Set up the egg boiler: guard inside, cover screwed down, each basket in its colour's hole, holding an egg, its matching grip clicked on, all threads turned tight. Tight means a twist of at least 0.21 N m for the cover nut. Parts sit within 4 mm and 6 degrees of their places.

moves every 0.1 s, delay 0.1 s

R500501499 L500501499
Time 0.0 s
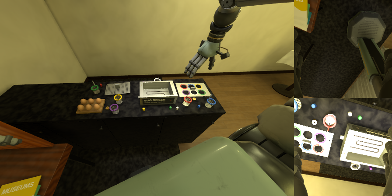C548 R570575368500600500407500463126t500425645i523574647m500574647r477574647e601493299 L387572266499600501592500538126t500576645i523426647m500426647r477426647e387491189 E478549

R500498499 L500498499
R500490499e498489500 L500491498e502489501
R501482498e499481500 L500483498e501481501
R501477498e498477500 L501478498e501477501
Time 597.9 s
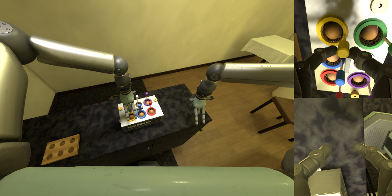C551 R574643339500600500519500402034t500473645i523601630m500525647r477601631e621538295 L470636339501600494469506595018t500519644i523417643m500483646r477417643e411528314 E500552

Lt500510501i500487491m500492500r500487491
L499501499t500505501i500487490r500487491
Li500491493r500491493
Li500494495r500494495
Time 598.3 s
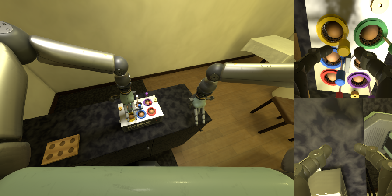C551 R574643339500600500519500402034t500473645i523601630m500525647r477601631e621538295 L470636339501600494469506595034t500527645i523402633m500475646r477402633e411528314 E500552

Li500497497
Lr500498498
Li500497497
Li500496496r500499499
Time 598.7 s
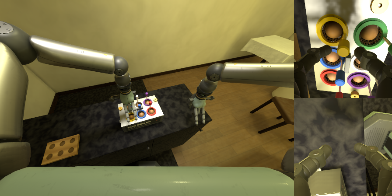C551 R574643339500600500519500402034t500473645i523601630m500525647r477601631e621538294 L470636339501600494469506595035t500527645i523401633m500475646r477398630e411528314 E500552

Li500496496
Li500496496
Li500496496
Li500496496
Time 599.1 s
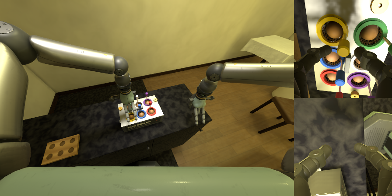C551 R574643339500600500519500402034t500473645i523601630m500525647r477601631e621538295 L470636339501600494469506595035t500527645i523401632m500475646r477398629e411528314 E500552

hold
hold
hold
Li500496496
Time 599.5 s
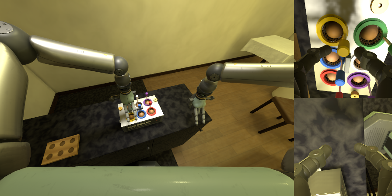C551 R574643339500600500519500402034t500473645i523601630m500525647r477601631e621538295 L470636339501600494469506595035t500527645i523401633m500475646r477398629e411528314 E500552

L499495499
L497485499
L488477498501500500500i500496496
L472475498
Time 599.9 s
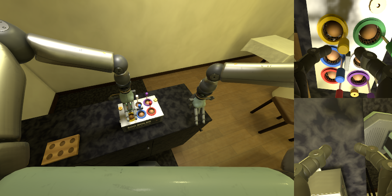C551 R574643339500600500519500402034t500473645i523601630m500525647r477601631e621538294 L469631339501600494469506595035t500527645i523402633m500475646r477398629e408525311 E500552

L458477498501500500500
L450480499502500500500i500496496
L448483499e464488472
L447484498501500501500
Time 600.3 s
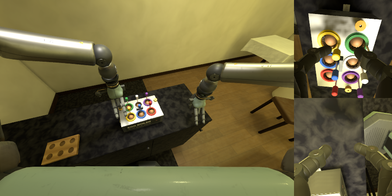C551 R574643339500600500519500402034t500473645i523601630m500525647r477601631e622538295 L451621339501600496469504595035t500527645i523402633m500475646r477398629e392520300 E500552

L451485498502500501500
L456487499i500496496
L465490499501500501500
L476493499502500501500
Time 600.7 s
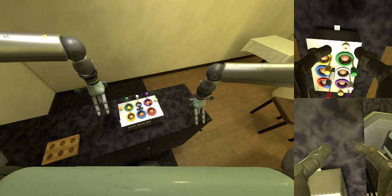C551 R575643339500600500519500402034t500473645i523601630m500525647r477601631e622538295 L430615339501600499469502595035t500527645i523402633m500475646r477398629e380519288 E500552

L486496499
Li500496496
hold
hold
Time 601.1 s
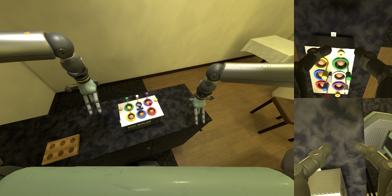C551 R575643339500600500519500402034t500473645i523601630m500525647r477601631e622538295 L425613338500600500469500595035t500527645i523402634m500475646r477398629e378519286 E500552

hold
Li500496496
hold
L501500499
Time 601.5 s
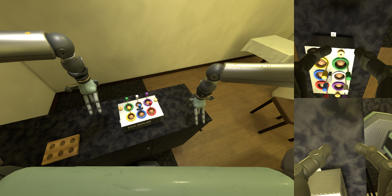C551 R575643339500600500519500402034t500473645i523601630m500525647r477601631e622538295 L425613338500600500469500595035t500527645i523403634m500475646r477398629e378519286 E500552

L501500499
Li500496497
hold
hold
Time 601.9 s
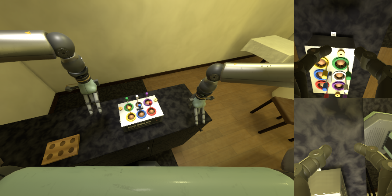C551 R575643339500600500519500402034t500473645i523601630m500525647r477601631e622538295 L425613339500600500469500595035t500527645i523401633m500475646r477398629e378519286 E500552

Li500496496
hold
Li500496497
Li500497498
Li500497497
hold
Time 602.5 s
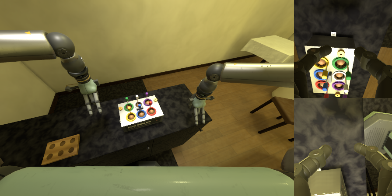C551 R575643339500600500519500402034t500473645i523601630m500525647r477601631e622538295 L425613339500600500469500595035t500527645i523398630m500475646r477398629e378519286 E500552

Li500498498
hold
hold
hold
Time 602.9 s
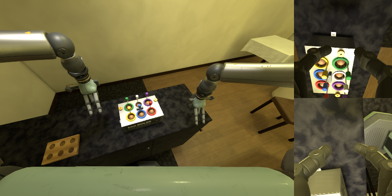C551 R575643339500600500519500402034t500473645i523601630m500525647r477601631e622538295 L425613339500600500469500595035t500527645i523399631m500475646r477398629e378519286 E500552

hold
hold
hold
hold
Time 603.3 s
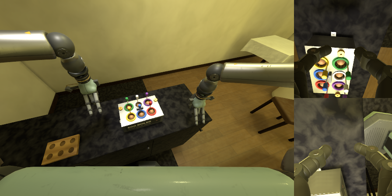C551 R575643339500600500519500402034t500473645i523601630m500525647r477601631e622538295 L425613339500600500469500595035t500527645i523399631m500475646r477398629e378519286 E500552

done
